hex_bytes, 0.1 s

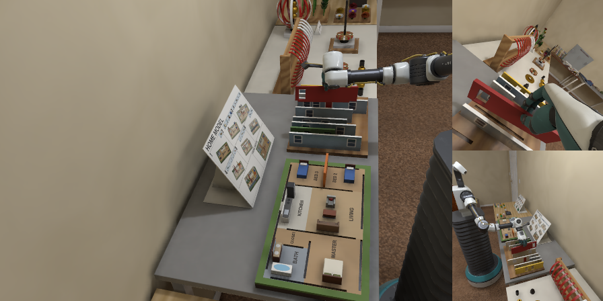R 322 898 1488, 1 99 12, 20 -12 97, 3, tips 16 38 124, 25 56 126, 7 56 125, -9 40 60, -21 39 55. Base. Camera 1078, -7 62 78, 99 12 0

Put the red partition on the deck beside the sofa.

8347337C27F8822720FFF800800800800800800800800800800800800800800800800800800
